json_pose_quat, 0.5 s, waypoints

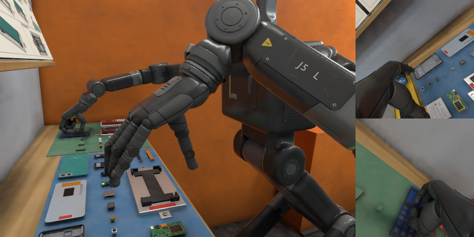R 630 -418 9, -2 0 -100, 100 3 -2, 4, tips 17 33 106, 18 61 108, 6 44 75, -10 40 66, -21 39 60. L 432 318 166, -1 0 -100, -100 0 1, 96, tips 15 12 123, 21 -106 124, 4 -106 125, -13 -107 122, -28 -104 102. Base. Camera 503 635 316, -30 -93 -23, -95 30 3
{"right": {"position": [0.630, -0.418, 0.009], "rotation": [0.005, -0.696, -0.718, 0.007], "gripper": 0.004, "thumb": [0.017, 0.033, 0.106], "index": [0.018, 0.061, 0.108], "middle": [0.006, 0.044, 0.075], "ring": [-0.010, 0.040, 0.066], "little": [-0.021, 0.039, 0.060]}, "left": {"position": [0.432, 0.318, 0.166], "rotation": [0.002, 0.707, -0.707, -0.002], "gripper": 0.096, "thumb": [0.015, 0.012, 0.123], "index": [0.021, -0.106, 0.124], "middle": [0.004, -0.106, 0.125], "ring": [-0.013, -0.107, 0.122], "little": [-0.028, -0.104, 0.102]}, "base": [0.000, 0.000, 0.000]}

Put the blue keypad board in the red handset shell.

{"right": {"position": [0.630, -0.419, 0.003], "rotation": [0.004, -0.696, -0.718, 0.006], "gripper": 0.000, "thumb": [0.017, 0.038, 0.106], "index": [0.018, 0.056, 0.108], "middle": [0.006, 0.044, 0.074]}}
